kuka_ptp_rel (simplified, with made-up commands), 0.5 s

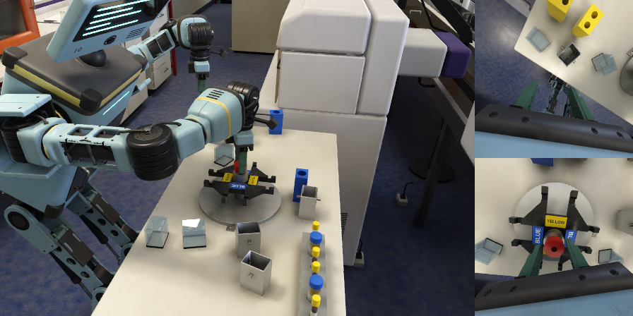R joints 122 13 -86 81 94 -95 48, 535 -27 129, 0 0 -100, 35 -94 0, 46. L joints 150 77 -98 135 112 -101 81, 330 322 194, 0 0 -100, 36 -93 0, 59. Torso joints 399. Base. Camera 695 -970 727, -15 84 -52, 98 18 1

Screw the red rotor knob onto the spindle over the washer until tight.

R: PTP_REL {A1 -0.83, A2 0.01, A3 1.20, A4 0.18, A5 -1.03, A6 -0.83, A7 -58.71}
